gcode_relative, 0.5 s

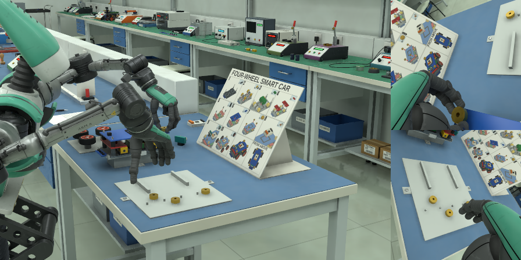R 432 -367 138, 0 0 -100, 50 87 0, 96, tips 15 -21 118, 21 114 119, 4 115 121, -12 116 117, -27 111 98. L 532 113 112, -1 1 -100, -85 52 2, 17, tips 16 -31 124, 24 -63 125, 6 -63 124, -10 -40 59, -21 -39 54. Base. Camera 335 -1601 583, 17 95 -27, 98 -17 -1

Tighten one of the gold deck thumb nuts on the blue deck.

T2 G91 G1 X1.4 Y0.6 Z0.9 A-0.1 B-0.1 C-58.9 S2.0
T2 M100 (ring) 0.1 -0.6 -1.7
T2 M100 (little) -0.8 -2.1 -2.7
